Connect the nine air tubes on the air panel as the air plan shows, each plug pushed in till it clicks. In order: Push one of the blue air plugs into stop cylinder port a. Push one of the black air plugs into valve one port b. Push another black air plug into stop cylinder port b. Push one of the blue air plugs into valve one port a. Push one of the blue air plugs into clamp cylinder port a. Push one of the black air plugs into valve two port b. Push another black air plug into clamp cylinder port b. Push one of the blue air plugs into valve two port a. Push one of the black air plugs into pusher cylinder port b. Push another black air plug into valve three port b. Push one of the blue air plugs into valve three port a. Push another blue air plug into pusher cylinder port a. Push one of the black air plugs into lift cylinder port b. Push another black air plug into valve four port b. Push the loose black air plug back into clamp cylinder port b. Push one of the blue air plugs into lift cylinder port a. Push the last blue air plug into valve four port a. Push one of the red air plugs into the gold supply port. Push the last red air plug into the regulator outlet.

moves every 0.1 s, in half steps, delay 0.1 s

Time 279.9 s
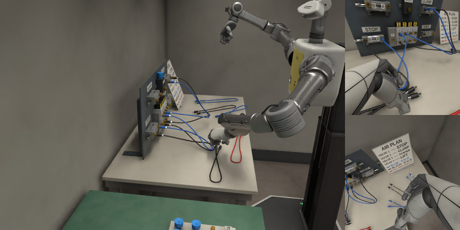C522 R589571755500566425449564557012t516531622i518571624m507547580r489544571e680560768 L558673594518583553595500468012t516469622i518429624m507453580r489456572e593595483

L513520516500502500500
L518530525
L519536527
L518534523
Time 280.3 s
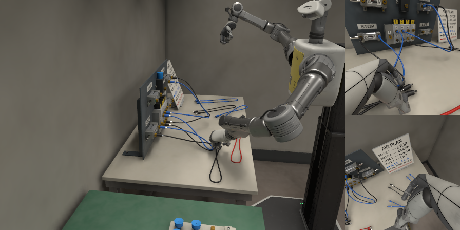C522 R589571755500566425449564557012t516531622i518571624m507547580r489544571e680560768 L561679599518583553594500467012t516469622i518429624m507453580r489456572e592603486

L514528514
L513522506
L515518499
L519512493e516516496
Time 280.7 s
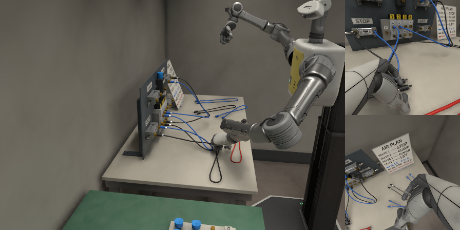C522 R589571755500566425449564557012t516531622i518571624m507547580r489544571e680560768 L563684601518583553594500467011t516469622i518430624m507453580r489456572e594609488

L522512489e522518491
L522510489i500499500e522518491
L520510490e519516495
L510512494499500498500i499500500e510512498
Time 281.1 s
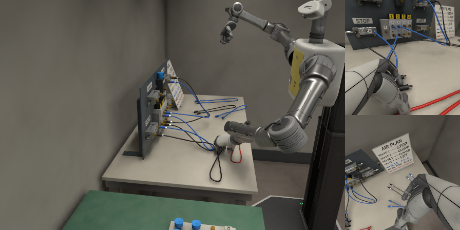C522 R590571755500566425449564557012t516531622i518571624m507547580r489544571e680560768 L567685600518583553594501467011t516469622i519430623m507453580r489456572e599612485

L501512497e501508504
hold
Lt501496500i500503500
Li501505500
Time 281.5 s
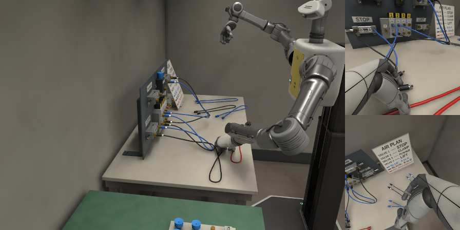C522 R589571755500566425449564557012t516531622i518571624m507547580r489544571e680560768 L567686600518583553594500467011t516469622i518430624m507453580r489456572e599613486

hold
Lt501496500i501505500
Li500505500
Lt501496500i500505500
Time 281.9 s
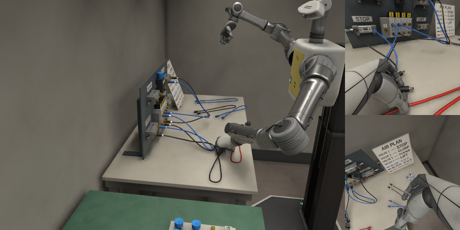C522 R589571755500566425449564557012t516531622i518571624m507547580r489544571e680560768 L567686600519583552594500467006t517466622i519436624m507453580r489457572e599612486

L499506498i500505500
Lt501496500i499500500
Lt500497499i500503498r500500499
Lt500493499i501507497m500500497r500500497
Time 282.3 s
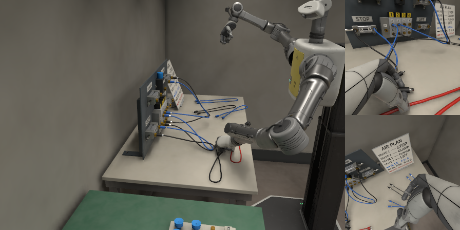C522 R589571755500566425449564557012t516531622i518571624m507547580r489544571e680560768 L567686600519583552594500467004t517466622i519438624m507453580r489457571e599612486

Lt501490497i502510495
Lt501490498m500500496r500500497
Lt501491497m500500497r500500497
Lt500491497m500500497r500500497
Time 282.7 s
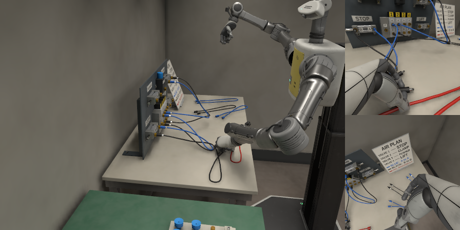C522 R589571755500566425449564557012t516531622i518571624m507547580r489544571e680560768 L567686600519583552594500467002t517465622i519440623m507453576r489456568e599612486

Lt500491498m500500497r500500497
Lt500491498i501508497m500500497r500499497
hold
Lt502484494i503514492m500500497r500499497
